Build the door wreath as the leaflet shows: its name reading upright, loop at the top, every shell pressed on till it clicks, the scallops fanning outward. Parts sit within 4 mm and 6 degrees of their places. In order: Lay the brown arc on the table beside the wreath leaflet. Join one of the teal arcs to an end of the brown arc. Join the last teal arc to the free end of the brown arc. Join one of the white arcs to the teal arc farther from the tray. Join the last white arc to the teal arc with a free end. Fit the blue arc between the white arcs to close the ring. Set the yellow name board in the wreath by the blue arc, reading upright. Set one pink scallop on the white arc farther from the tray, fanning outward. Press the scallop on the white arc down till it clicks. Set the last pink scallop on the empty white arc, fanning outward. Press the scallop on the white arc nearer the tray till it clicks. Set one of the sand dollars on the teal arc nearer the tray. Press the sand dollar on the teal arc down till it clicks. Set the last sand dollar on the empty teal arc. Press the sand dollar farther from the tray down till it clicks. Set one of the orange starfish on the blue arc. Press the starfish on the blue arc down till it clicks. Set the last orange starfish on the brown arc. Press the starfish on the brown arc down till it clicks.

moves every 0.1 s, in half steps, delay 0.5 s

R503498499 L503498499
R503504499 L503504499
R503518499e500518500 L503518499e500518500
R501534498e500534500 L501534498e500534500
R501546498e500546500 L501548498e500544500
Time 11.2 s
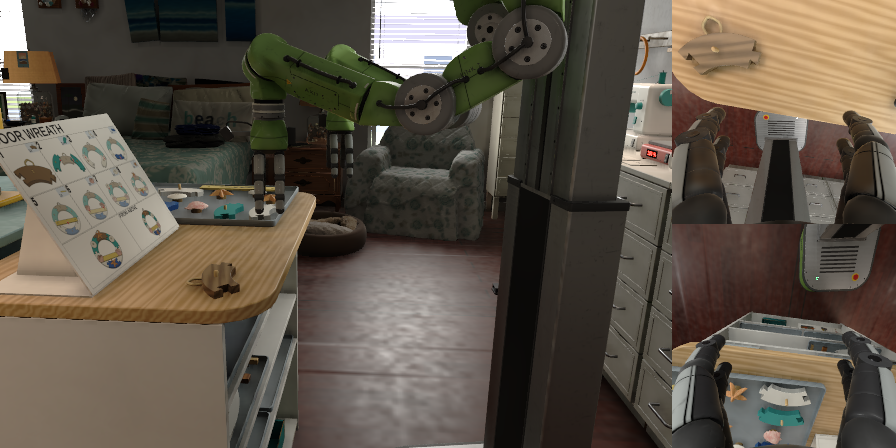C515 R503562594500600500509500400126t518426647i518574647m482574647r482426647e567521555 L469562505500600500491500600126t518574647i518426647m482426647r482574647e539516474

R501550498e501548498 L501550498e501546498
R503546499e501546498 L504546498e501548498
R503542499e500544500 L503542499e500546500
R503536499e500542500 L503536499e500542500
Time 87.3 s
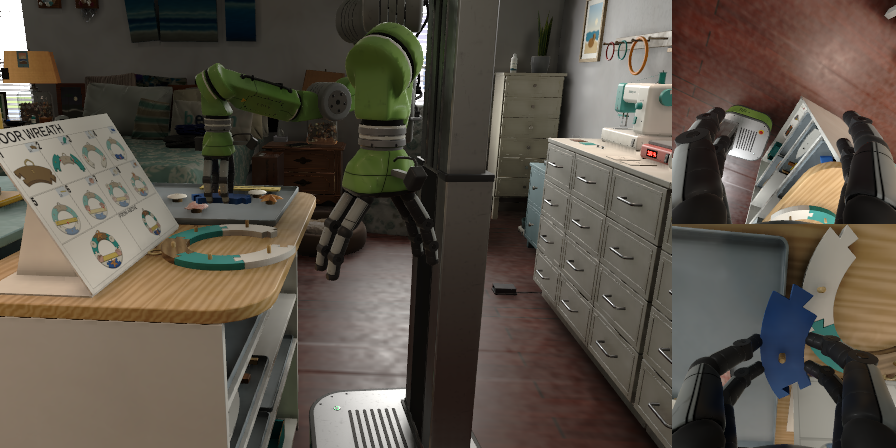C515 R437574561499600500486500401045t518470646i518531646m482531646r482469646e498521609 L514564421500600500409500459126t518574647i518426647m482426647r482574647e523522495

R557516432498568499500
R539530454498548499500
R522536476498526499500
R510526495497510501500
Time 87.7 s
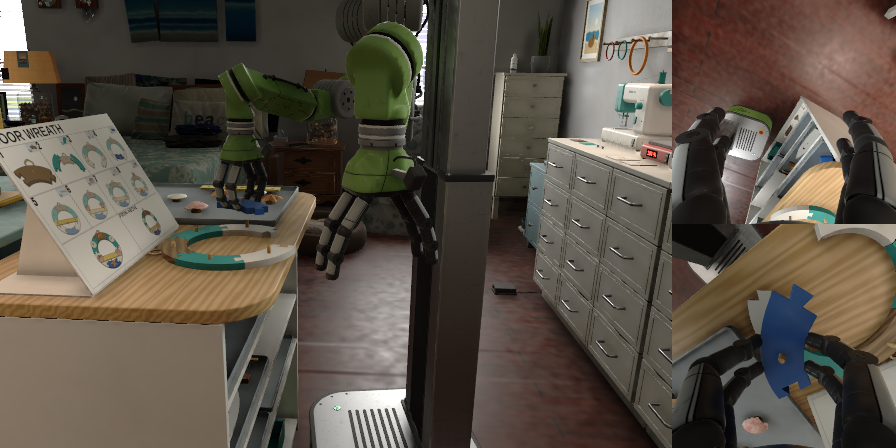C515 R452575544499600501432500427045t518470646i518531646m482531646r482469646e501520603 L514564421500600500409500459126t518574647i518426647m482426647r482574647e523522495

hold
hold
R501498503498500499500
hold
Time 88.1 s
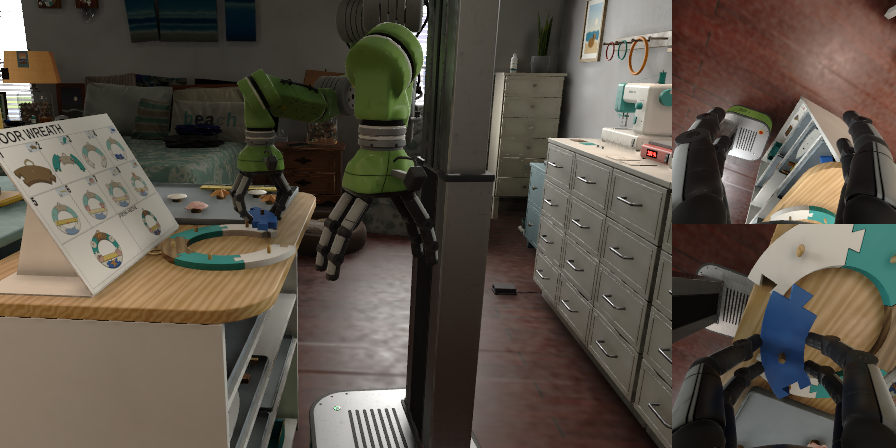C515 R462580531499600502407500462045t518470646i518531646m482531646r482469646e502519597 L514564421500600500409500459126t518574647i518426647m482426647r482574647e523522495

hold
hold
hold
hold
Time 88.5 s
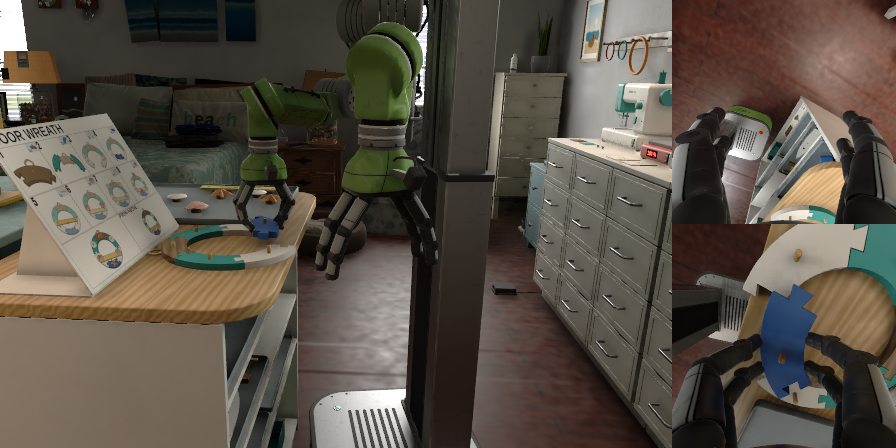C515 R463582531499600500407499465045t518470646i518531646m482531646r482469646e502519598 L514564421500600500409500459126t518574647i518426647m482426647r482574647e523522495

hold
hold
R519502507
R538504514
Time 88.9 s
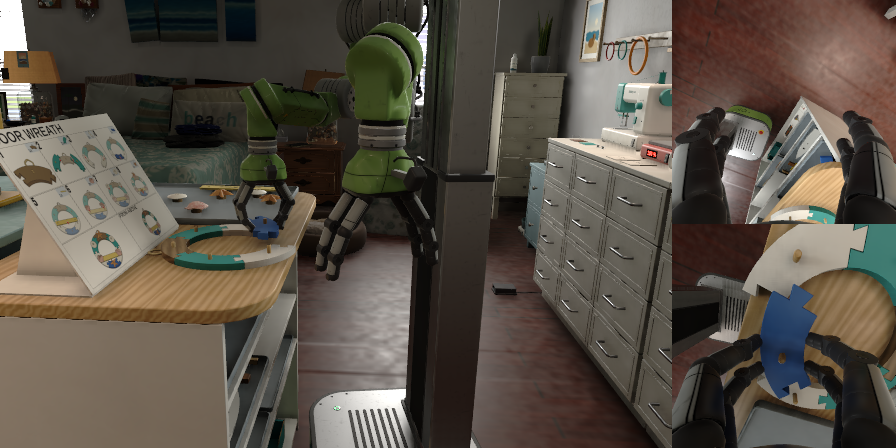C515 R463582531500600500406500465045t518470646i518531646m482531646r482469646e502520598 L514564421500600500409500459126t518574647i518426647m482426647r482574647e523522495

R544510517
R538512514
R527514509
R513512505
R505516503
R502518501
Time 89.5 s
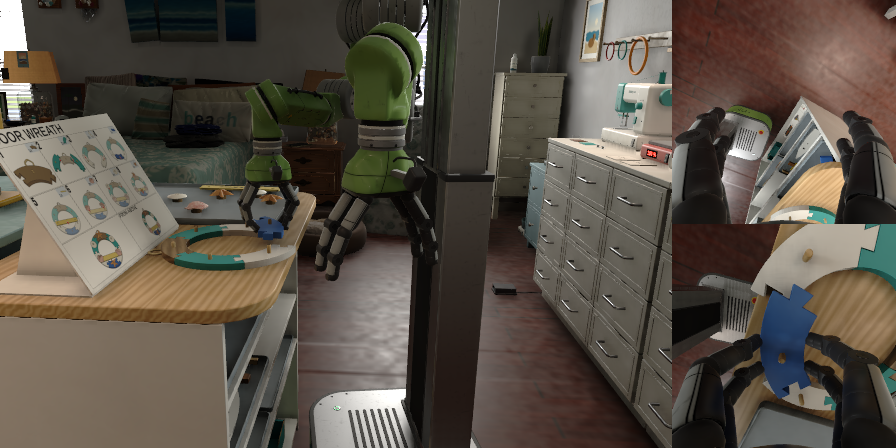C515 R468583532499600500406499465045t518470646i518531646m482531646r482469646e505520601 L514564421500600500409500459126t518574647i518426647m482426647r482574647e523522495

R502520501
R501518503
R501510503
hold
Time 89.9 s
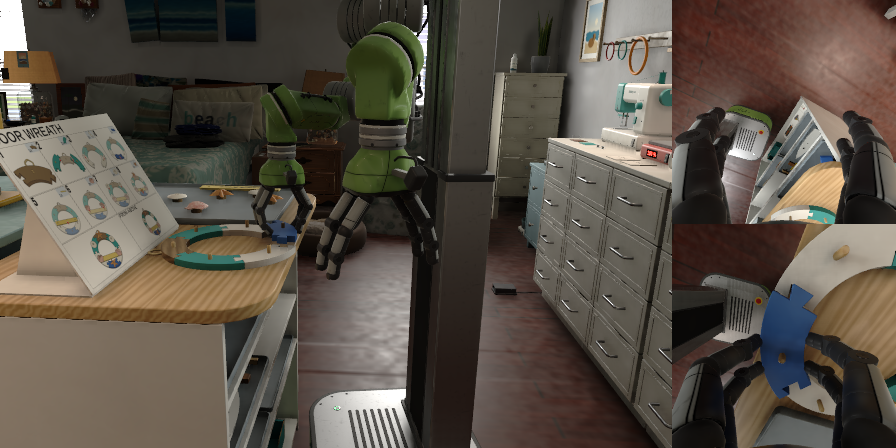C515 R472586534499600500406499465045t518470646i518531646m482531646r482469646e507522603 L514564421500600500409500459126t518574647i518426647m482426647r482574647e523522495

hold
Rt500508498i500489498m500489498r500511498
Rt500503500i500496500m500496500r500504500
Rt500499500i500501500m500501500r500499500
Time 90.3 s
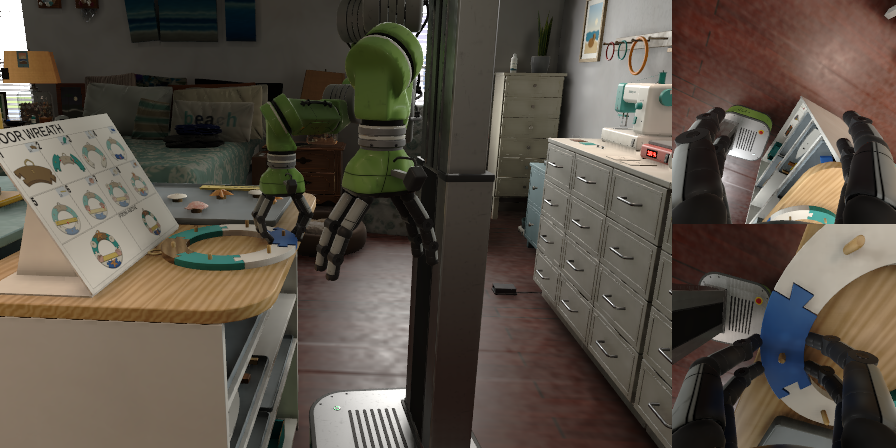C515 R472590534500600500406500465045t518470646i518531646m482531646r482469646e507523603 L514564421500600500409500459126t518574647i518426647m482426647r482574647e523522495

Rt500499500i500501500m500501500r500499500
Rt500498500i500502500m500502500r500498500
Rt500498500i500502500m500502500r500498500
Rt500495500i500505500m500505500r500495500
Rm500504500r500496500
Ri500503500
hold
R501494503
R500472504
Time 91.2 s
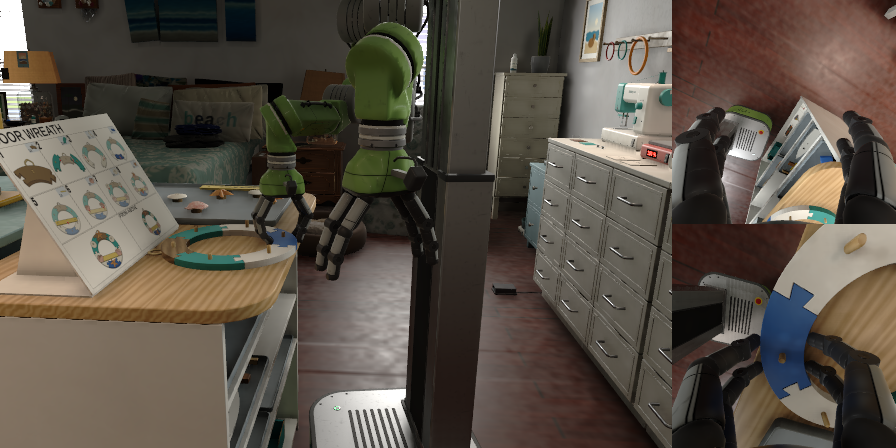C515 R472590534500600500406500465051t518467647i518534646m482534647r482466646e507523603 L514564421500600500409500459126t518574647i518426647m482426647r482574647e523522495

R497446512500498500500t500503500i500497500m500497500r500503500e501490505
R485430533500492500500t500505500i500495500m500495500r500505500e501496517
R472432558500484500500e501508529 Le499500497
R459454587502476501500t500505500i500495500m500495500r500505500
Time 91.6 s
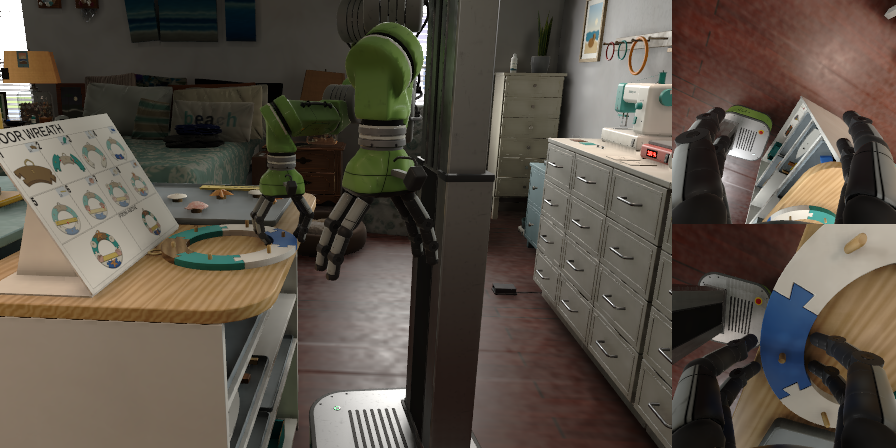C515 R472590534500600500406500465058t518463647i518537646m482537647r482463646e507523603 L514564421500600500409500459126t518574647i518426647m482426647r482574647e523522495

R450480607503472499500t500501500i500499500m500499500r500501500
R445494616503470499500t500507498i500489498m500489498r500511498
R442498617502470501500t500502500i500498500m500498500r500502500
R443500618502468501500t500506499i500492499m500492499r500508499
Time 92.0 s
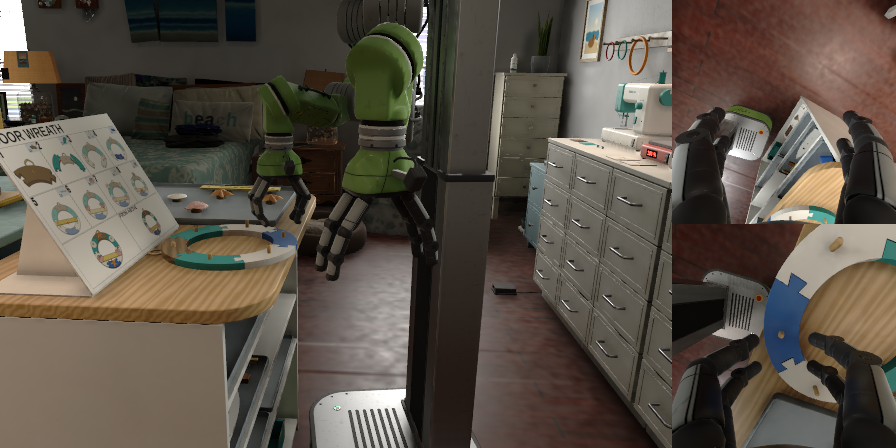C515 R469577540499600499409499459051t518467647i518534646m482534647r482466646e508523608 L514564421500600500409500459126t518574647i518426647m482426647r482574647e523522495

R447502620503468499500t500498501i500502501m500502501r500498501
R450502622503468499500i500502501
R455500622502468501500
R460500625502468501500m500502500
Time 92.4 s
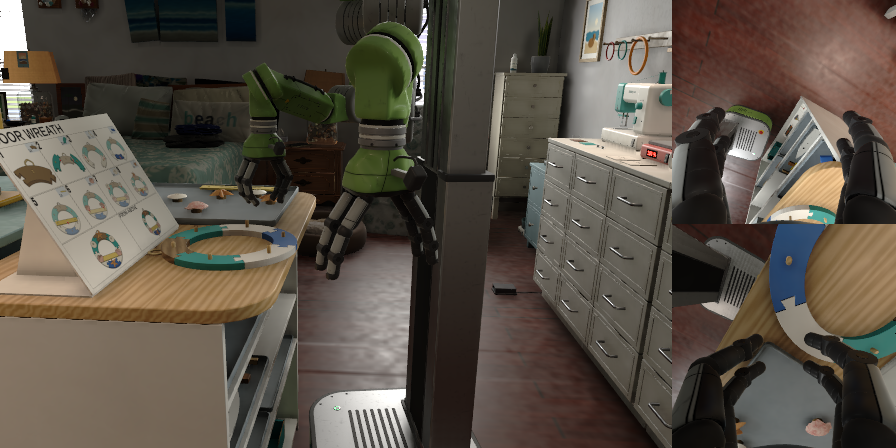C515 R457574564499600499420499441039t518472646i518527646m482527646r482473646e511524618 L514564421500600500409500459126t518574647i518426647m482426647r482574647e523522495

R462502626503468502500r500499500
R466500627503470502500
R470500629502470501500
R472500628502468501500
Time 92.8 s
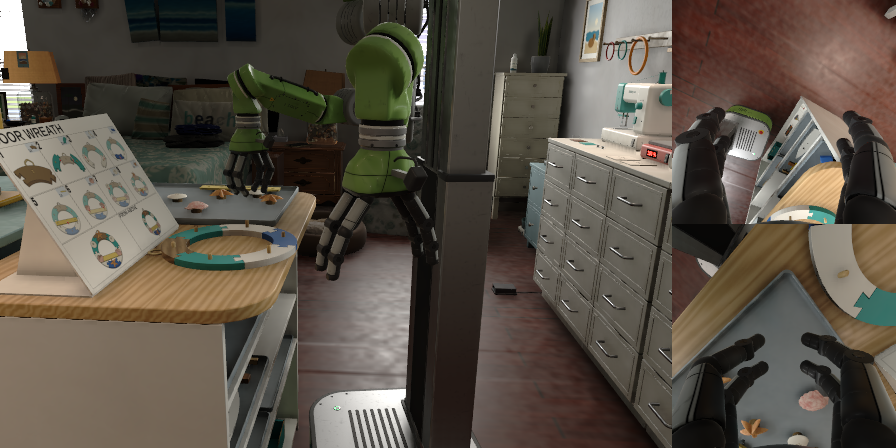C515 R446574589500600499436499423042t518471646i518528647m482528647r482472646e513527624 L514564421500600500409500459126t518574647i518426647m482426647r482574647e524522495

R474500629503468502500
R477500631503468502500
R481500629502470501500
R481504621502472501500
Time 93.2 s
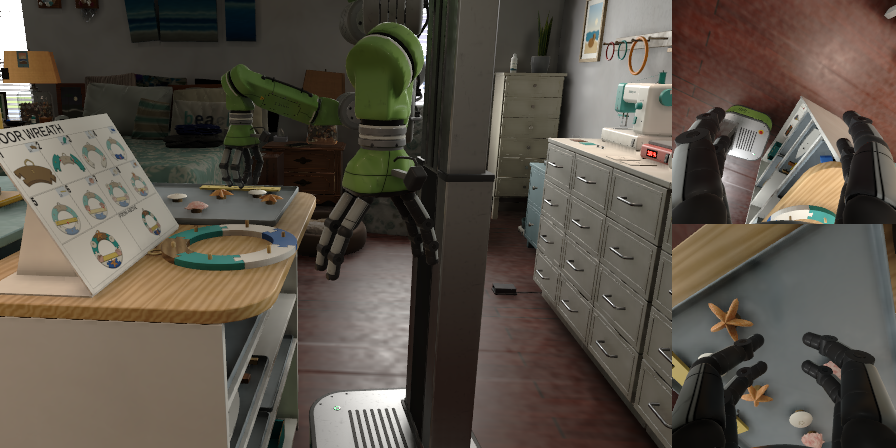C515 R438574615500600499455499411042t518471646i518529647m482529646r482471647e512529626 L514564421500600500409500459126t518574647i518426647m482426647r482574647e523522495

R484510609503474499500
R488520582504480500500
R493528554503486502500
R498520527
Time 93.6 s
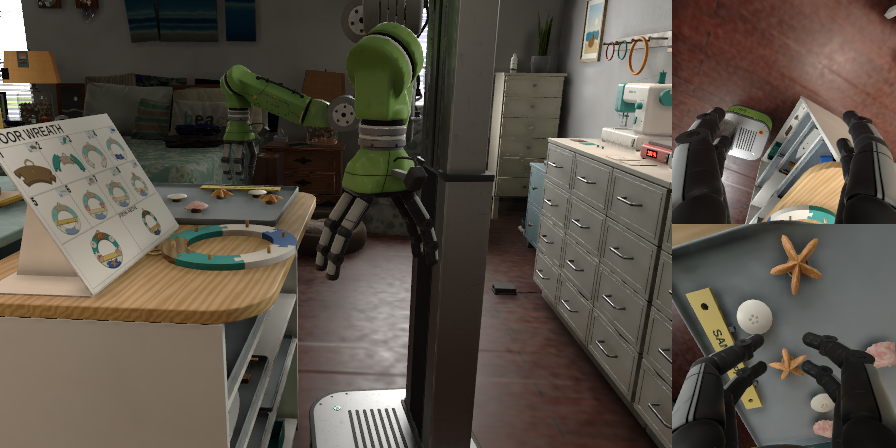C515 R432574642500600498477498403042t518471646i518529647m482529646r482471647e506531629 L514564421500600500409500459126t518574647i518426647m482426647r482574647e524522495

R501506510
hold
hold
hold
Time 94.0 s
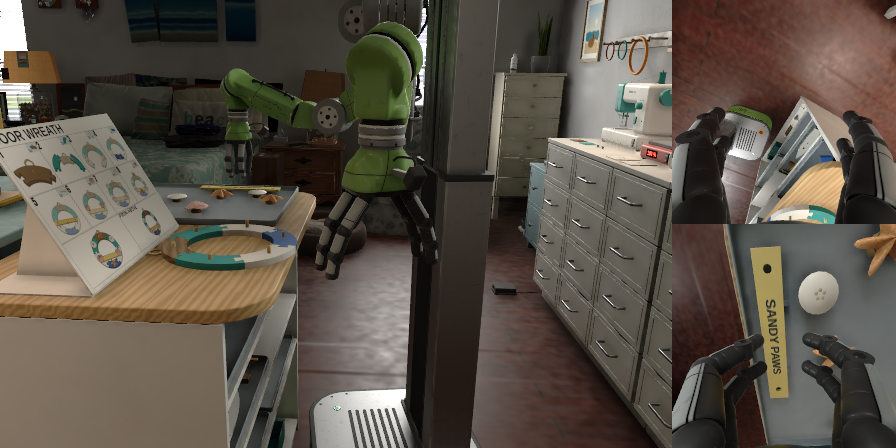C515 R429578660500600499491499400043t518471646i518529647m482529646r482471647e499534634 L514564421500600500409500459126t518574647i518426647m482426647r482574647e523522495

hold
hold
hold
hold
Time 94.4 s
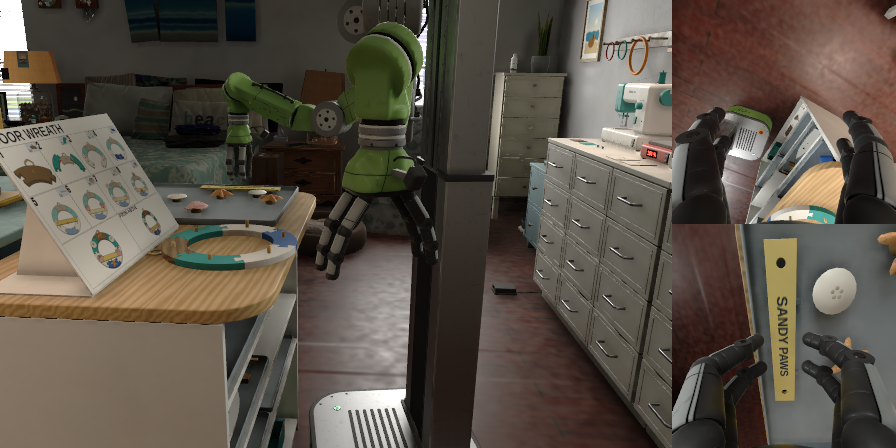C515 R429579661499600500492500400043t518471646i518529647m482529646r482471647e499535634 L514564421500600500409500459126t518574647i518426647m482426647r482574647e523522495

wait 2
R502518501
R500536500
R501542503
R501534503t500503500i500497500m500498500r500503500
R502520501t500505500i500495500m500495500r500505500
R502508501i500495500
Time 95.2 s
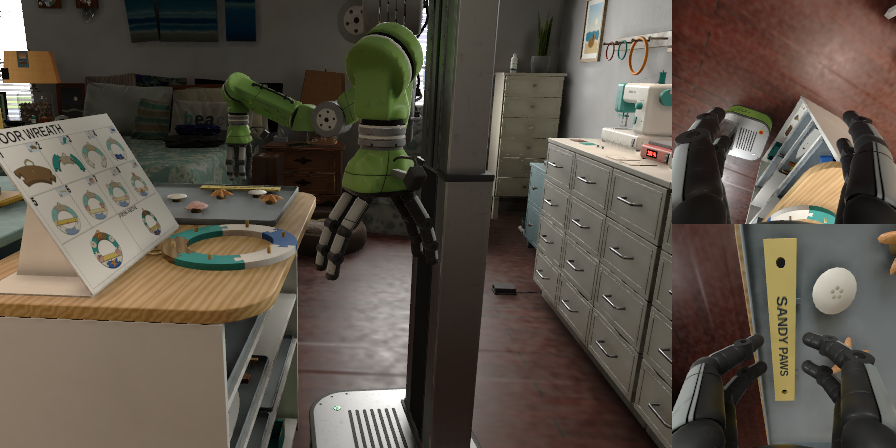C515 R429581661499600500492500400043t518471646i518529647m482529646r482471647e499535634 L514564421500600500409500459126t518574647i518426647m482426647r482574647e523522495

Rt500505500i500495500m500495500r500505500
Rt500502500i500498500m500495500r500505500
R502500501t500502499i500495499m500496499r500504499
Rt500506498i500489497m500491497r500509497
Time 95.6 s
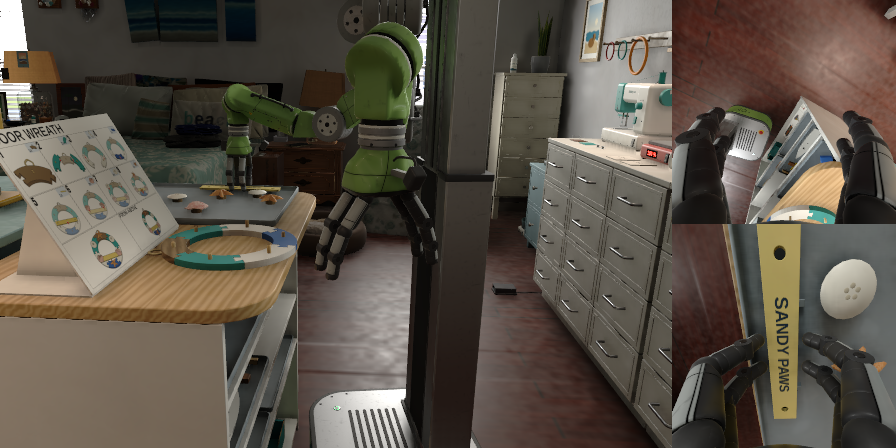C515 R429588661500600500492500400038t518473646i518527647m482528646r482473647e500538634 L514564421500600500409500459126t518574647i518426647m482426647r482574647e523522495

Rt500510497i500484495m500485495r500515495
Rt500510497i500484495
R502496501t500510497i500485495
R504472498e497498501 Le500498500
R505446487500504500500
R510436457500510500500
R515440425498518499500
